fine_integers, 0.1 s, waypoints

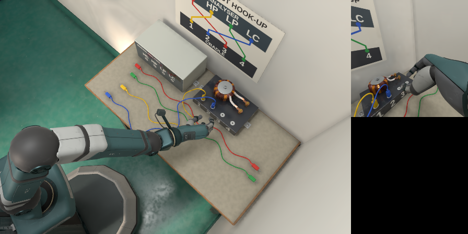R 688 -86 154, 70 36 -61, 59 -77 23, 12, tips 15 27 124, 16 66 125, 6 43 75. Camera 427 -319 1087, 18 30 -94, 84 -54 -2
68776,-8583,15379,-25566,-10285,-13425,1243,1508,2725,12424,1561,6603,12508,615,4332,7462

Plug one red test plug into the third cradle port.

68986,-9633,15834,-26097,-11274,-12676,1244,1585,2755,12426,1549,6618,12506,610,4338,7459
